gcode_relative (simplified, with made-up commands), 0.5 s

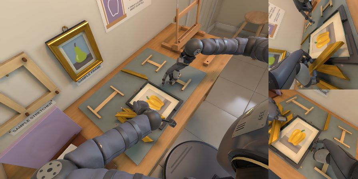R 423 -124 88, -42 18 -89, 90 22 -38, 0, tips 33 78 94, 29 110 121, 5 40 64, -10 37 58, -22 38 55. L 451 128 57, 30 28 -91, -67 74 1, 15, tips 18 -25 107, 17 -66 108, 6 -45 63, -10 -43 56, -22 -41 51. Base. Camera 197 297 691, 49 -34 -80, -68 -73 -11

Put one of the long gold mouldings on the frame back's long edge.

T2 G91 G1 X5.7 Y-28.9 Z-4.8 A0.2 B-0.1 C-31.5 S0.2
